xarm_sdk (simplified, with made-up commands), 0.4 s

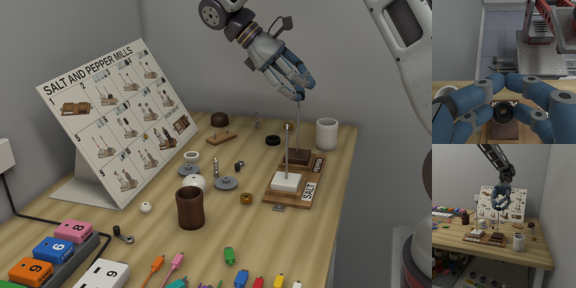R 603 -316 1049, -73 0 -68, -1 100 1, 0, tips 19 -5 146, 18 8 146, -18 17 146, -18 -20 147. Base. Camera 435 616 1376, 34 -83 -44, -93 -36 -6
arm.set_servo_cartesian([603.2, -315.9, 1048.6, 179.1, -47.0, -178.7])
arm.set_gripper_position(0)
arm.move_thumb(18.7, -5.4, 145.8)
arm.move_index(18.4, 7.6, 145.8)
arm.move_middle(-18.4, 16.9, 146.3)
arm.move_ring(-18.4, -19.6, 146.6)
base.move(0.0, 0.0, 0.0)

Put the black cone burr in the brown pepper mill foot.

arm.set_servo_cartesian([603.1, -314.8, 1035.3, 179.1, -47.0, -178.7])
arm.move_thumb(18.7, -2.5, 144.5)
arm.move_index(18.4, 4.1, 144.3)
arm.move_middle(-18.4, 11.7, 144.6)
arm.move_ring(-18.4, -13.4, 144.7)
